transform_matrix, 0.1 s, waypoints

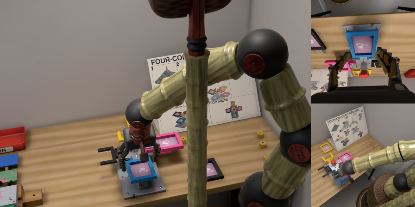R 354 314 97, 38 4 -93, -11 99 0, 94. Camera -799 341 1059, 84 -7 -54, -11 -99 -5
matrix: -0.919 -0.115 0.377 0.354 -0.106 0.993 0.043 0.314 -0.380 0.000 -0.925 0.097; gripper: 0.094

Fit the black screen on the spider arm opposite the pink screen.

matrix: -0.920 -0.115 0.376 0.355 -0.109 0.993 0.036 0.302 -0.378 -0.008 -0.926 0.116
